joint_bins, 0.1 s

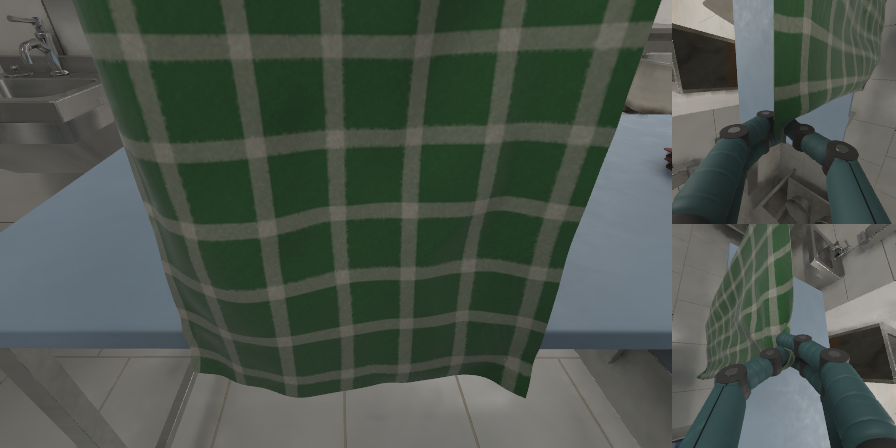R joints 83 89 -44 131 103 -53 57, 403 -126 1208, 49 61 -63, 79 1 61, 0, tips 0 1 144, 12 0 146, -12 7 149. L joints 129 78 -84 132 93 -76 82, 403 145 1207, 61 -9 -79, -79 0 -61, 0, tips 0 7 146, 12 0 147, -12 -5 147. Torso joints 489. Base. Head 0 34. Camera 197 0 1065, 82 0 -57, 0 -100 0

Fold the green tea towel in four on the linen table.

128 125 127 124 124 129 125 0 128 128 128 128 128 128 128 128 128 127 127 127 124 125 131 123 0 128 128 128 128 128 128 128 128 128 127 128 128 128 128 128
